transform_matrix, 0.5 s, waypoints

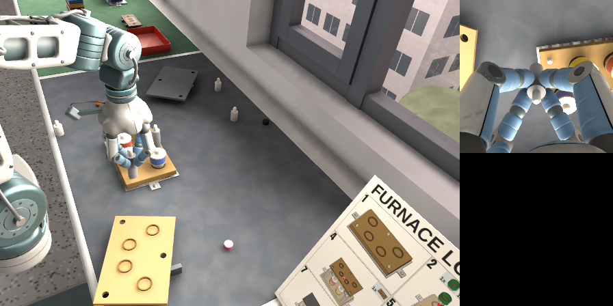R 380 -27 108, 0 -1 -100, 80 60 0, 16, tips 0 -17 157, 17 0 156, 0 18 157, -18 0 157. Base. Camera 245 -673 667, 40 65 -64, 88 -48 6
matrix: -0.604 0.797 -0.002 0.380 0.797 0.604 -0.005 -0.027 -0.003 -0.005 -1.000 0.108; gripper: 0.016; thumb: 0.000 -0.017 0.157; index: 0.017 0.000 0.156; middle: 0.000 0.018 0.157; ring: -0.018 0.000 0.157
base: 0.000 0.000 0.000

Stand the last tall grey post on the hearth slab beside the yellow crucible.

matrix: -0.561 0.828 0.000 0.379 0.828 0.561 -0.001 -0.004 -0.001 -0.001 -1.000 0.102; gripper: 0.001; thumb: 0.000 -0.005 0.151; index: 0.002 0.000 0.149; middle: 0.000 0.000 0.148; ring: -0.002 0.000 0.148
